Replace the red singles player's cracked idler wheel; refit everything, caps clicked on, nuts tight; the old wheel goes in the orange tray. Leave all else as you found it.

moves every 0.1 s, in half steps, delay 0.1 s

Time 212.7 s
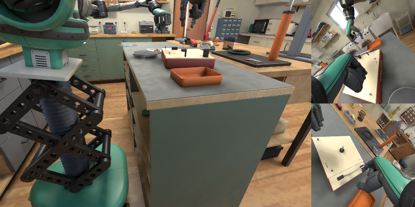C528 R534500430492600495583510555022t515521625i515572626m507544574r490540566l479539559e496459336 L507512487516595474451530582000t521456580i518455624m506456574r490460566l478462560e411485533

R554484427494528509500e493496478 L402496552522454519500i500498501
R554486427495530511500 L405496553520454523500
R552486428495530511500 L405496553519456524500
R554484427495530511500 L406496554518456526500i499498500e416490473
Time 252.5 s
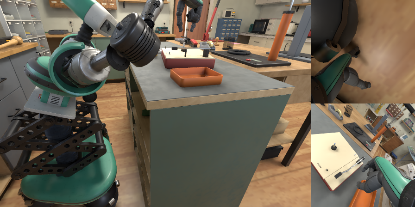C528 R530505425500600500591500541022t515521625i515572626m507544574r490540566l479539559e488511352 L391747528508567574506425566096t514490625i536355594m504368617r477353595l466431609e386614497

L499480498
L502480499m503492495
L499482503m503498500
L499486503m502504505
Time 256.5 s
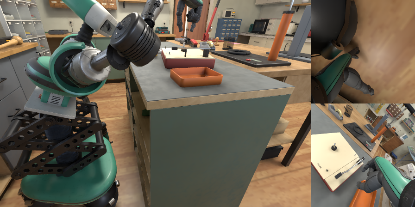C528 R530505425500600500591500541022t515521625i515572626m507544574r490540566l479539559e488511352 L391743529508564577506423564096t517509624i534354594m504373621r477353595l455433608e372611505

L498502501t497501499l496501499
L496502501501500497500t501502500
L498500501499500496500t501502500l496501499
L498502501l496501499
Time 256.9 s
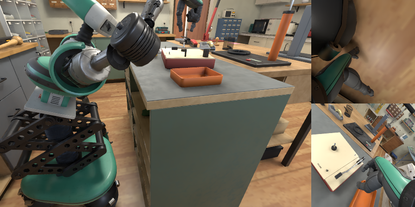C528 R530505425500600500591500541022t515521625i515572626m507544574r490540566l479539559e488511352 L390743529510564576504423564096t515511623i534354594m504373621r477353595l454431607e372612504

L499506503t498501499
L500510500l496501499
L500510500t498501499l496501499
L500508500t501502500
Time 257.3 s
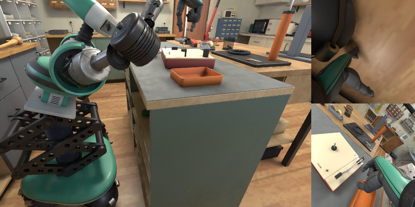C528 R530505425500600500591500541022t515521625i515572626m507544574r490540566l479539559e488511352 L390745529511564576503423564096t514512622i534354594m504373621r477353595l453429607e374612503

L501508502l497501499
L501508502502500499500l497501499
L503508505t498500500e551506487
L499506498l497501499e554504487
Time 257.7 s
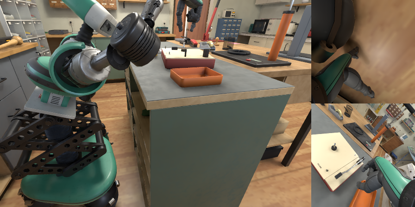C528 R530505425500600500591500541022t515521625i515572626m507544574r490540566l479539559e488511352 L390746530511563577502423564096t515514622i534354594m504373621r477353595l452428606e380613501

Ll497501499e536502492
L499500496t500499500m499499499l497501499
L500500500500500500500l497501499
Lt500500499m500498498l497501499
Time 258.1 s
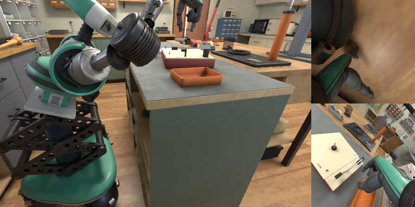C528 R530505425500600500591500541022t515521625i515572626m507544574r490540566l479539559e488511352 L390747529511564576502423564096t513513622i534354594m504374621r477353595l451426605e387614499

Lt501502499l497500499
Lm501499500
Lm502501501l497500499
Lt501502500m503502502
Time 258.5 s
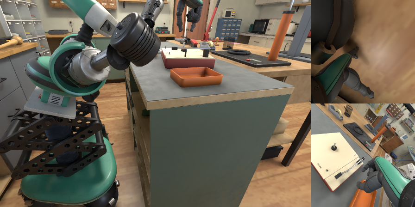C528 R530505425500600500591500541022t515521625i515572626m507544574r490540566l479539559e488511352 L390747529511564576503423564096t514515621i535354594m503372620r477353595l449425605e387614499

Ll497500499
Lt501501500m502501501
Lt498498500m499500500
Lm498498499l497500499
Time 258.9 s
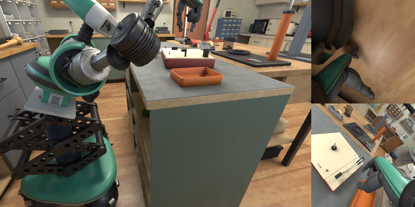C528 R530505425500600500591500541022t515521625i515572626m507544574r490540566l479539559e488511352 L390747529511564576503423564096t515516622i534354594m506375622r477353595l448423604e387614499

Lt498499500m497498499
L500498500t501502500m499499499e476500504
L500496500t501502500l497500499e454498507
L498494501t501501500e454496510
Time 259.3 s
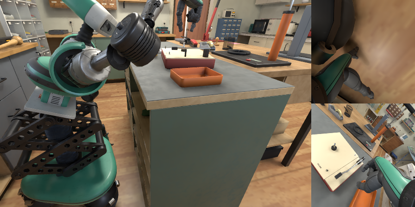C528 R530505425500600500591500541022t515521625i515572626m507544574r490540566l479539559e488511352 L390747529511564576502423564096t514515622i534354594m504373621r477353595l447422603e386614499

L499494498t499498500e467496508
Lt499497501l497500499e483498504
Lt499498500
Lt501501500
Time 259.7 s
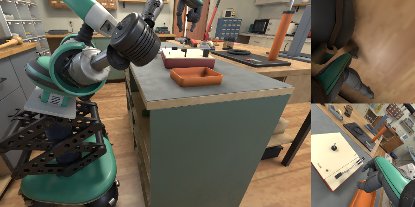C528 R530505425500600500591500541022t515521625i515572626m507544574r490540566l479539559e488511352 L390746529511564576502423564096t513514622i534354594m504373620r477353595l446420602e379613501

Lt500501500l498500499
Lt501502500l498500499
Lt499499500l498500499
Lt500498500l498500499
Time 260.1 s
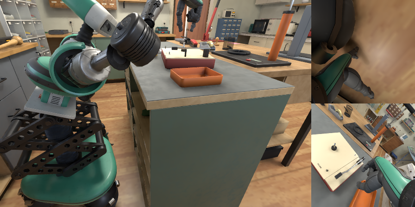C528 R530505425500600500591500541022t515521625i515572626m507544574r490540566l479539559e488511352 L390746529511564576502423564096t514515622i534354594m504373620r477353595l445418601e379613501

Lt500497501
Lt501500500l498500499
Lt501502500
L500498500499500498500t501502500l498500499
L501498497t499501500l498500499
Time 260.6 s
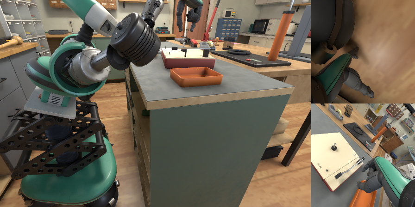C528 R530505425500600500591500541022t515521625i515572626m507544574r490540566l479539559e488511352 L390746529511564576502423564096t514514622i534354594m504373620r477353595l444417601e379613501

Lt499498500
L502500496499502498500t499499500l498500499
Lt500498500l498500499
L499498498501500497500t501501500
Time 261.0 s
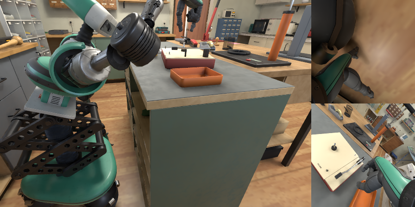C528 R530505425500600500591500541022t515521625i515572626m507544574r490540566l479539559e488511352 L390746529512564576502423564096t513513622i534354594m504373620r477353595l443416600e378613501

Lt501502500l498500499
L499498498t501502500l498500499
L502500499499500498500t499501500l498500499
L501500497t499499500l498499499
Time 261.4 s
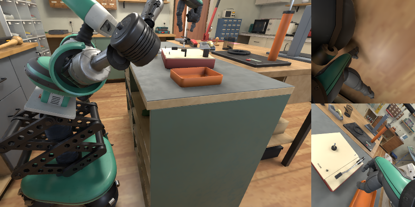C528 R530505425500600500591500541022t515521625i515572626m507544574r490540566l479539559e488511352 L390746529513564576501423564096t514515622i534354594m504373620r477353595l442415599e376613501

L501498497501500497500t499498500
L501498497t499500500
Lt500502500l498499499
L503500498499500498500t501502500
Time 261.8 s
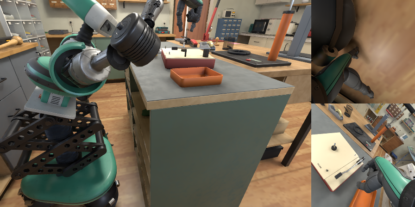C528 R530505425500600500591500541022t515521625i515572626m507544574r490540566l479539559e488511352 L390746528514564576500423564096t513514622i534354594m504373620r477353595l441413598e376613500

Lt500499500
L499500498501500497500l498499499
L499500498t499500500
L499502498
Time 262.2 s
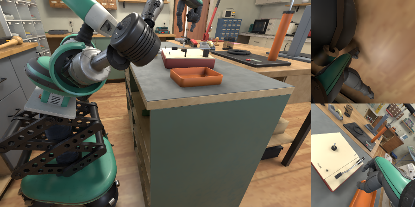C528 R530505425500600500591500541022t515521625i515572626m507544574r490540566l479539559e488511352 L390746528515563576499423564096t513514622i534354594m504373620r477353595l439411597e376613500

L500502500l499499499
Lt500499500l499499499
Ll499499499
Ll499499499
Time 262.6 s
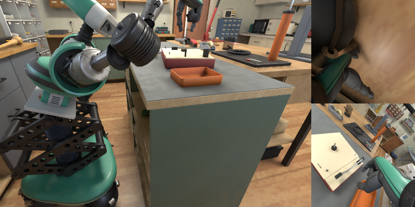C528 R530505425500600500591500541022t515521625i515572626m507544574r490540566l479539559e488511352 L390746528515563576499423564096t513515622i534354594m504373620r477353595l439410596e377613499

Lt501502500
Lt501502500l499499499
L500500500t501501500
Lt500497501l499499499
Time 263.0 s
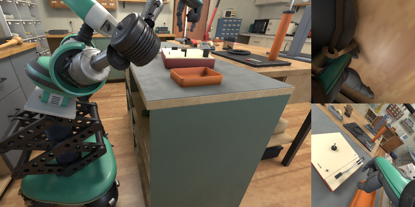C528 R530505425500600500591500541022t515521625i515572626m507544574r490540566l479539559e488511352 L390746528515563576499423564096t514515622i534354594m504373620r477353595l438408595e377613499

Lt499498501
Ll499499499
L500500500
L500502500t500498500l499499499
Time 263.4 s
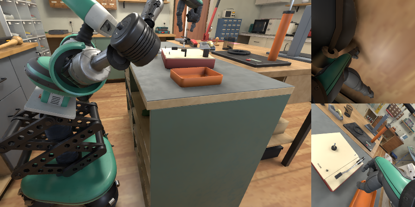C528 R530505425500600500591500541022t515521625i515572626m507544574r490540566l479539559e488511352 L390746528515563576499423564096t513513623i534354594m504373620r477353595l437407594e377613499

Lt500499500
Lt500501500l499499499
Lt501502500m501500500l499499499
hold
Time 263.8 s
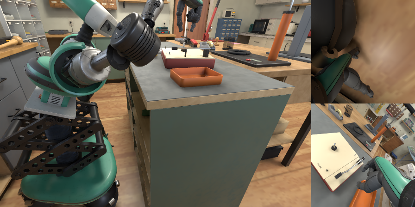C528 R530505425500600500591500541022t515521625i515572626m507544574r490540566l479539559e488511352 L391746528515563576499423564096t513512623i534354594m504373621r477353595l436406593e379614499

Lt500499500i495503504m501496498l499499499
Lt500499500m501495497l499499499
Lt499500500i496503504l499499499
Lt500502500i496502503m503495497l499499499
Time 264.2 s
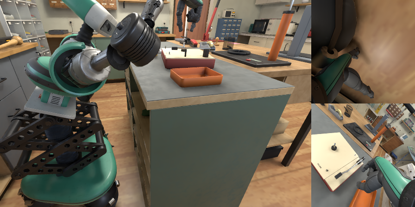C528 R530505425500600500591500541022t515521625i515572626m507544574r490540566l479539559e488511352 L390746528514564576499424564096t513513622i533357597m502373621r477353595l435405592e379614499

Li497501501l499499499
Lt500500499l499499499
Lt500499500l499499499
Lt499501500m504495497l500498499
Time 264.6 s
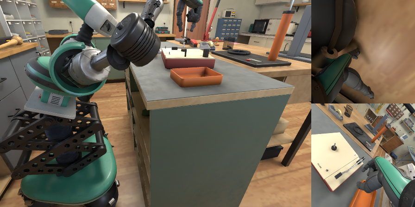C528 R530505425500600500591500541022t515521625i515572626m507544574r490540566l479539559e488511352 L390747528514564576499424565096t513515622i534359599m502373620r477353595l434403591e379614499

Lt501502500l500498499
Lt501502500i497500500
Lt500501500l500498499
Lt499498500
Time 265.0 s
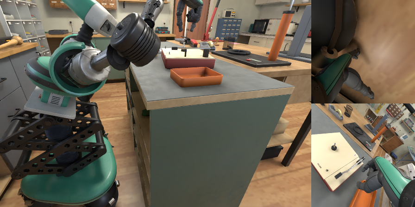C528 R530505425500600500591500541022t515521625i515572626m507544574r490540566l479539559e488511352 L390747528514564575499424565096t514516622i534359600m502373620r477353595l434401589e379614499

hold
Lt500497501l500498499
Lt501501500i498499500
hold
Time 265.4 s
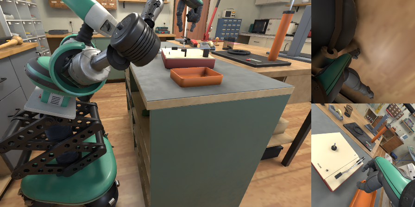C528 R530505425500600500591500541022t515521625i515572626m507544574r490540566l479539559e488511352 L390747528514564575499424565096t513514622i534359600m502373620r477353595l434399589e379614499

Lt500501500l500498499
Lm504495497
hold
L500496500t500499500l500498500
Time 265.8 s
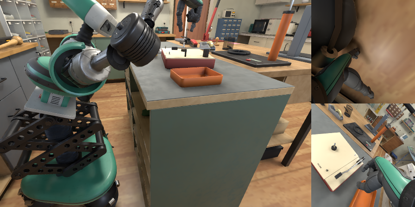C528 R530505425500600500591500541022t515521625i515572626m507544574r490540566l479539559e488511352 L390747528514564576499424565096t513514622i535358598m502372619r477353595l434397587e379614499

L500494500i497500501
L500492500i497500501l500498500
L500492500t500502500m504499500l501499500
L500492500t501502500m504500501
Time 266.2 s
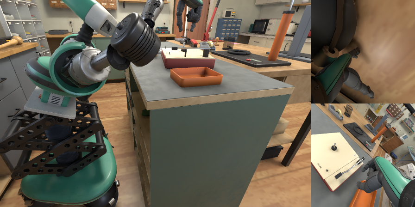C528 R530505425500600500591500541022t515521625i515572626m507544574r490540566l479539559e488511352 L391745528515563576499423564096t513514622i535357597m503370618r477353595l434395587e376613500

L500492500t500501500m503502502
L500492500t500498501i497501501l501500500
L500492500t499498500i498500501m502498499l501499500
L500494500m500496498
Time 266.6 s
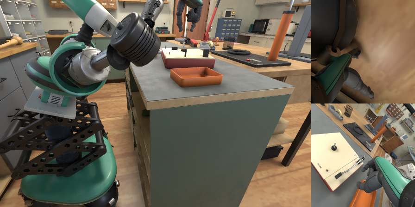C528 R530505425500600500591500541022t515521625i515572626m507544574r490540566l479539559e488511352 L390744528515563576499423564096t514514622i533358598m506372620r477353595l435394587e372612501

L500494500t499502499m498496498
L498494501t501502500m498498499l501500500
L500494500l501500500
L499496498t500501500
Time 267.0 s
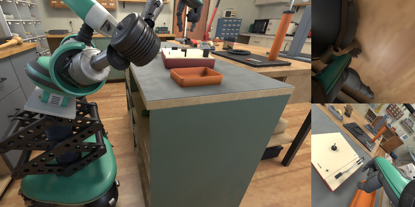C528 R530505425500600500591500541022t515521625i515572626m507544574r490540566l479539559e488511352 L390743528515563576499423564096t513515622i533357598m504368618r477353595l436394587e369611503

Lt500497501l501499500
hold
Lt500498501
Lt499500500l501499500
